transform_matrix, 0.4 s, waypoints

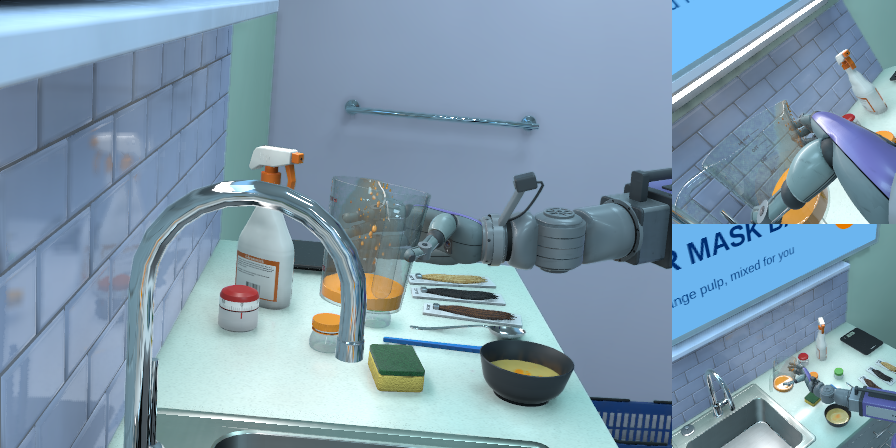R 550 533 1147, 44 89 -15, 90 -43 6, 93, tips 17 -13 121, 20 113 113, 3 106 122, -13 103 120, -28 100 99. Camera 158 1519 1436, 40 -88 -25, -90 -44 9
matrix: 0.009 0.900 0.435 0.550 0.159 -0.431 0.888 0.533 0.987 0.061 -0.147 1.147; gripper: 0.093; thumb: 0.017 -0.013 0.121; index: 0.020 0.113 0.113; middle: 0.003 0.106 0.122; ring: -0.013 0.103 0.120; little: -0.028 0.100 0.099

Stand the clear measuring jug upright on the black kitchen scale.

matrix: -0.080 0.952 0.297 0.577 0.211 -0.275 0.938 0.549 0.974 0.137 -0.178 1.161; gripper: 0.092; thumb: 0.015 0.011 0.123; index: 0.020 0.102 0.118; middle: 0.004 0.094 0.124; ring: -0.011 0.091 0.122
